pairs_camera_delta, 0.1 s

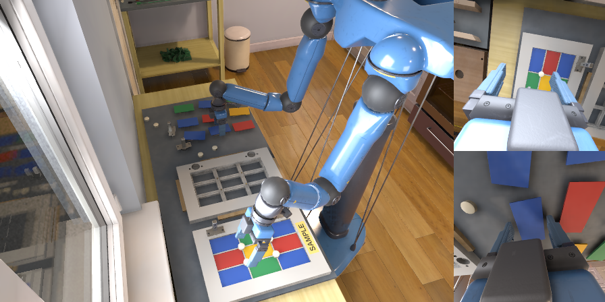R -33 -110 1654, 2 69 72, -30 -68 67, 70. L 57 283 1021, -31 81 50, -28 -58 76, 94. Base. Camera 1152, -1 -69 -72

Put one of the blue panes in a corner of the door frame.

R: position x=+0 y=+0 z=+0 rotation rx=+0.0 ry=-0.1 rz=+0.0 grip=-40 | L: position x=+0 y=+0 z=+0
